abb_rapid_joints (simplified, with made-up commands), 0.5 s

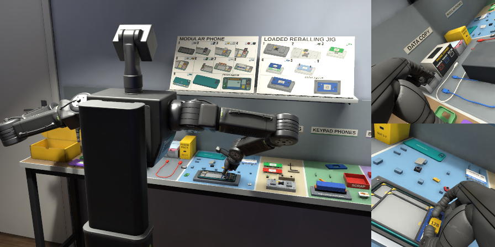R joints 63 81 -101 122 27 -26 84, 420 -259 40, 1 37 -93, 100 0 1, 7, tips 15 25 90, 15 52 92, 6 37 53, -8 36 47, -18 35 43. L joints 133 116 -131 108 115 -57 -44, 386 421 171, 15 -30 -94, -81 51 -29, 81, tips 13 10 103, 18 -89 104, 3 -89 105, -11 -90 102, -24 -88 86. Torso joints 770. Base. Camera -995 -498 667, 92 28 -26, 29 -96 0
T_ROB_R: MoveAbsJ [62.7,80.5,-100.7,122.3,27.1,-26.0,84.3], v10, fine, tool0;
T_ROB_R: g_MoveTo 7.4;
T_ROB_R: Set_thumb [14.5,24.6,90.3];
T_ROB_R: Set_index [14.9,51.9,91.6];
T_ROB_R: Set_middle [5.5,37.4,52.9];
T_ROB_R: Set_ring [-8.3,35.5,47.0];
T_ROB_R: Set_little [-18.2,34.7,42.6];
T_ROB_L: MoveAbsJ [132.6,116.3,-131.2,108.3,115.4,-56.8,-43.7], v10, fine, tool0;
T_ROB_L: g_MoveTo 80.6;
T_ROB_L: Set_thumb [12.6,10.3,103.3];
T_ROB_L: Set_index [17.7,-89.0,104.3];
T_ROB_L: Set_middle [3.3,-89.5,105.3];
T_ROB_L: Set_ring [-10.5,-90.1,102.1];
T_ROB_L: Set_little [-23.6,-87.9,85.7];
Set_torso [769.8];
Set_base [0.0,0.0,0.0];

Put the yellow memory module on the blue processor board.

T_ROB_R: MoveAbsJ [61.4,80.3,-100.9,121.6,25.8,-24.8,84.8], v20, fine, tool0;
T_ROB_R: g_MoveTo 0.0;
T_ROB_R: Set_thumb [14.6,29.3,88.1];
T_ROB_R: Set_index [16.0,45.7,88.7];
T_ROB_R: Set_middle [5.6,37.5,52.9];
T_ROB_R: Set_ring [-8.5,34.9,46.8];
T_ROB_R: Set_little [-17.8,34.8,42.5];
T_ROB_L: MoveAbsJ [132.5,116.4,-131.1,108.4,115.4,-56.8,-43.7], v10, fine, tool0;
